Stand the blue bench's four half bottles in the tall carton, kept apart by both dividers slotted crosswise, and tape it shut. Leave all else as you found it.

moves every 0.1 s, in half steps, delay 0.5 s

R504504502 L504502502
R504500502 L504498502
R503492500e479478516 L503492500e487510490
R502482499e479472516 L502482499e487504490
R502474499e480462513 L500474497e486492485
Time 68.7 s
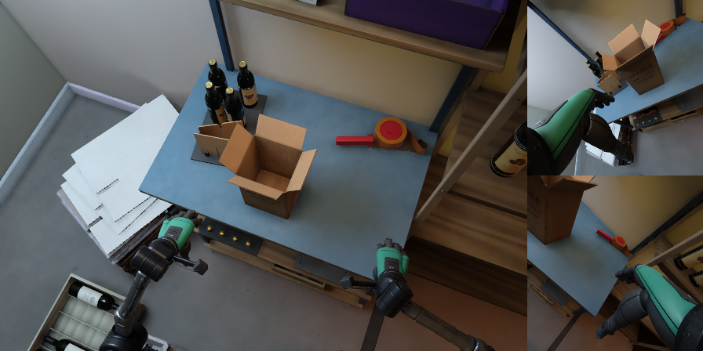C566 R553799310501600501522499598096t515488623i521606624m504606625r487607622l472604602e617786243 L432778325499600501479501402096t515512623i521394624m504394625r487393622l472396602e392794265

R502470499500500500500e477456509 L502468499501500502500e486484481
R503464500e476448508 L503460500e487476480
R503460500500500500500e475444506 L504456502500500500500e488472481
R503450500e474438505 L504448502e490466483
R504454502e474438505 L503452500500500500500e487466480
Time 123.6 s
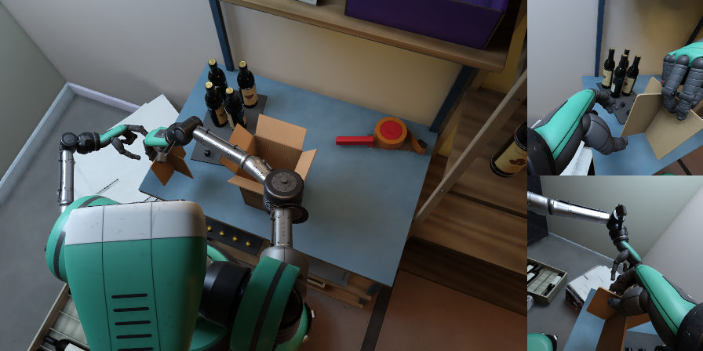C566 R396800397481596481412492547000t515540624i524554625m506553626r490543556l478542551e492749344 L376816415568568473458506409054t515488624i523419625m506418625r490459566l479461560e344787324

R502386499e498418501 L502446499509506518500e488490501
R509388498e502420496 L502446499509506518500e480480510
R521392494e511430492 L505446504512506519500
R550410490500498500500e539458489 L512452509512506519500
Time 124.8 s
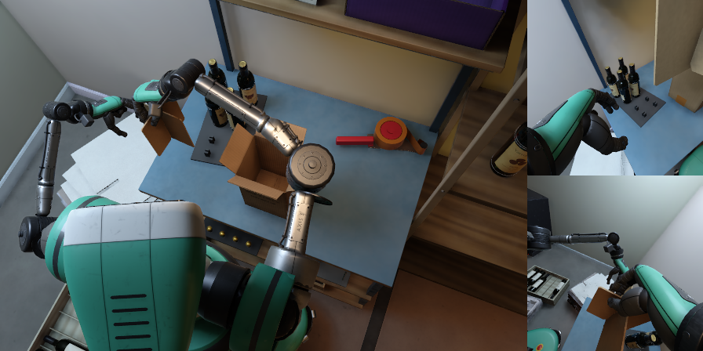C566 R413740393481596482411491545000t515540624i524554625m506553626r490543556l478542551e507713344 L379786420532594486444507417055t515488624i523419625m506418625r490459566l479461560e332774331

R616504479498496501500e566520448 L577504557511504514500e558506569
R614502480499494498500e557520450 L579500559511504514500
R614506480499494498500e552520449 L581502559511504514500
R610514481e548518447 L580502560511504514500
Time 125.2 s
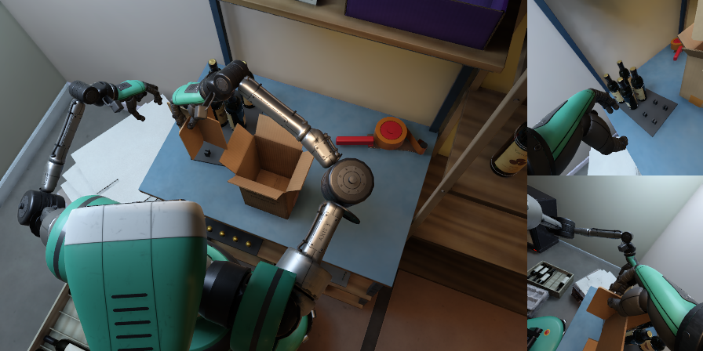C566 R437740389482596480410491542000t515540624i524554625m506553626r490543556l478542551e526717337 L393785432519598491440504420055t515488624i523419625m506418625r490459566l479461560e332767345

R601532482498496501500e543520448 L579506559511506514500
R570562488e528532464 L577504557511506514500
R538584494e518540474 L576502556511504514500
R512578499499498498500e509530486 L565500547508504511500
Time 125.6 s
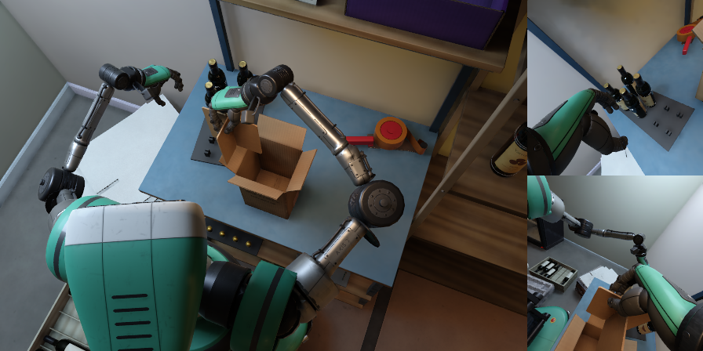C566 R460740385482596480408491539000t515540624i524554625m506553626r490543556l478542551e540720326 L408785444507600497437502422055t515488624i523419625m506418625r490459566l479461560e344766360

R502558499e502524496 L547502533506504508500
R497530500e502512496 L525504517504502505500
R497508500e502502496
hold
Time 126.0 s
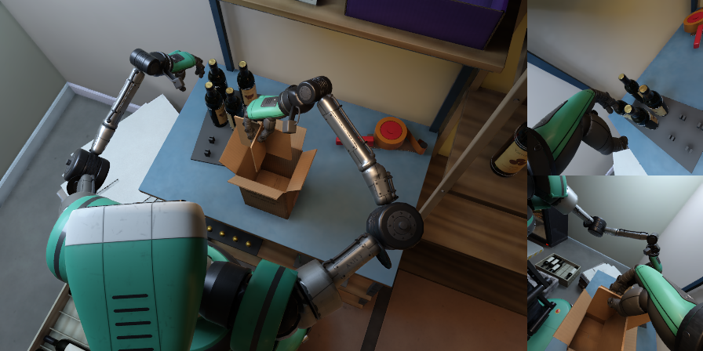C566 R478749382482596479408490537000t515540624i524554625m506553626r490543556l478542551e549725316 L424786457496600504434500425055t515488624i523419625m506418625r490459566l479461560e360765372

hold
hold
hold
Lt500501501i500498501m500501500
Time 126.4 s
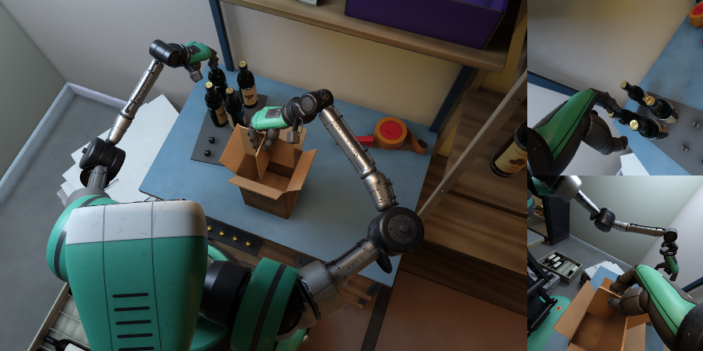C566 R479759382482596479407491536000t515540624i524554625m506553626r490543556l478542551e550730314 L432786463490599507433499426055t515488624i523419625m506418625r490459566l479461560e371761377

Lt500506501i498492501m499510497
Lt500514501i495484500m499529481
Lt500519499i494483499m500534462
Lt501517498i494485497m501524457
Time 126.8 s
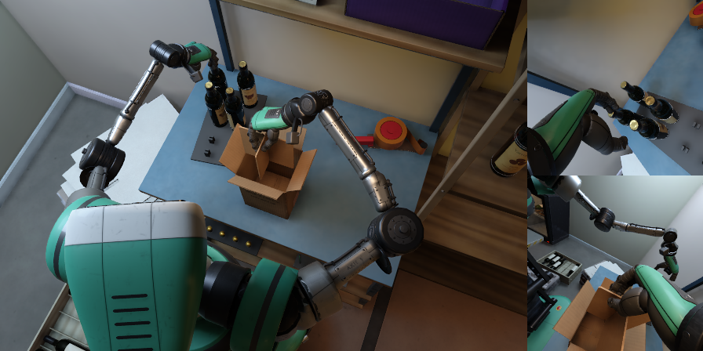C566 R479759381482596479407491536000t515540624i524554625m506553626r490543556l478542551e550730314 L432786463491599508433499426055t515488624i523419625m506418625r490459566l479461560e371761377

hold
Lm501501489
Lm500500496
hold
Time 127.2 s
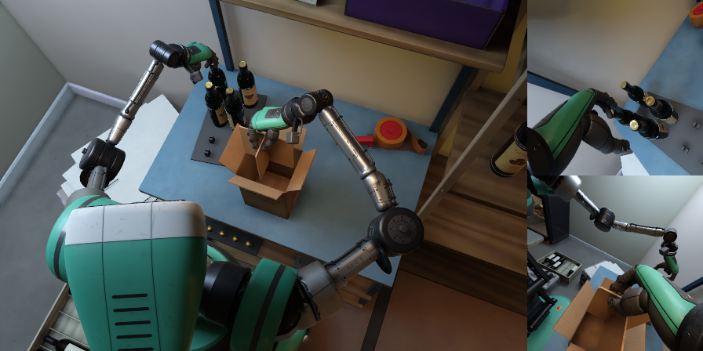C566 R479759381482596479407491536000t515540624i524554625m506553626r490543556l478542551e550730314 L432786463491599508433500426060t514498625i520406626m505441612r490459566l479461560e371761377

hold
hold
R497512500503500500500 L500502500t500491501i500512502
R494528499504502502500 L500504500t500485501i500517502
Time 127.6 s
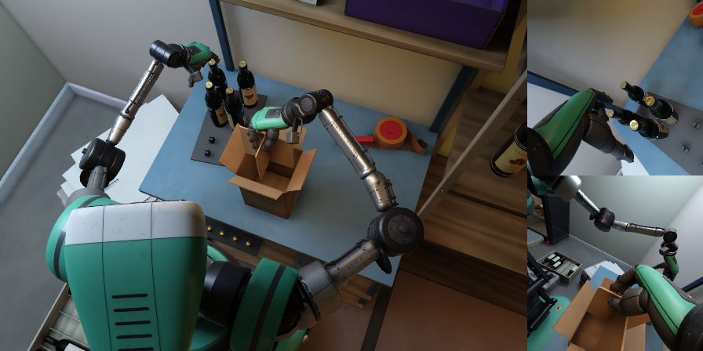C566 R479759381482596479407491536000t515540624i524554625m506553626r490543556l478542551e550730314 L432786463491599508433500426072t515512623i515395623m506456575r490459566l479461560e371761377

R497538500504502502500 L500506500t500485501i500516501
R499538498 L500504500t500488500i500513500
R500540500 L500504500t500494500i500505500
R500542500 L500504500t500494500i500504500
R500550500 L500506500i500503500
R500558500 L500506500t500493500i500508500m500500497r500500498l500499498
